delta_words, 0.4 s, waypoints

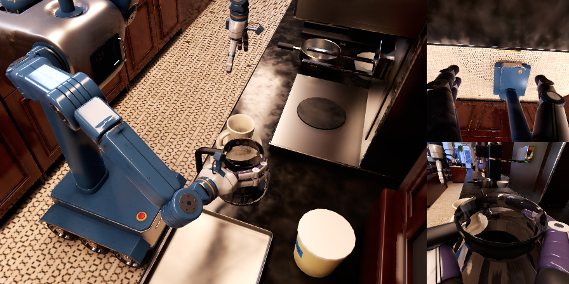R 86 650 568, 63 18 76, 78 -11 -62, 95, tips 0 -58 145, 12 49 147, -12 59 146. L 85 659 1043, 0 100 0, -37 0 -93, 126, tips 0 75 145, 12 -74 147, -12 -74 147. Camera 785, 1 72 69, 100 -1 0

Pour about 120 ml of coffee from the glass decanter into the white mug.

R left 2 up 2 away 2 tipaway 0 close 15t500530500i500471497m500468500 L up 1 away 1 tipaway 0
